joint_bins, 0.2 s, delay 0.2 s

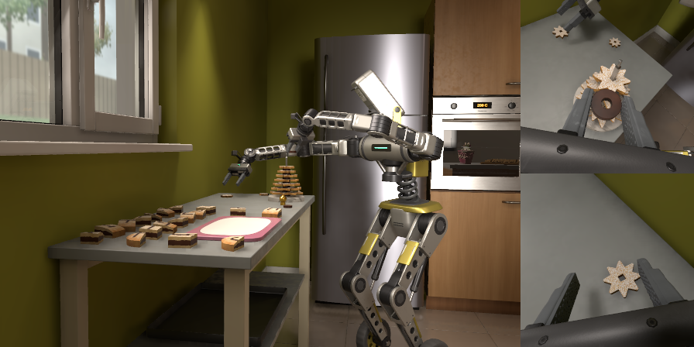R joints 87 71 -97 50 -41 51 -63, 569 -558 891, 70 30 -65, 39 -92 0, 73. L joints 107 -1 -91 62 -42 57 -43, 453 -211 1060, -12 -76 -64, -99 15 0, 35. Torso joints 317. Base. Camera 1834 1615 1072, -55 -83 -5, -83 55 1

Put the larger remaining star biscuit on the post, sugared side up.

127 127 129 127 129 128 128 169 128 129 127 129 131 127 126 76 128 128 128 128
